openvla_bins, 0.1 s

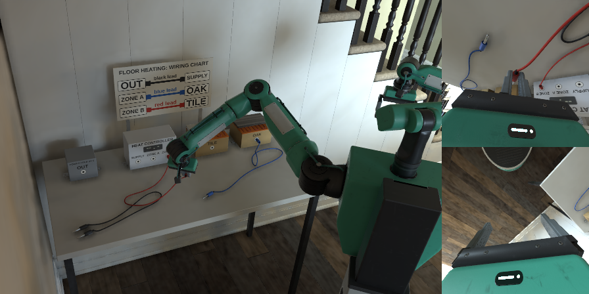R 677 -117 1733, -6 83 56, -96 -21 20, 110. L -143 110 1823, 8 46 88, -96 -19 19, 13. Base. Camera 1226, 6 -83 -56

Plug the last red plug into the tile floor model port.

128 128 128 128 128 128 255 139 119 141 128 119 122 1 128 128 128
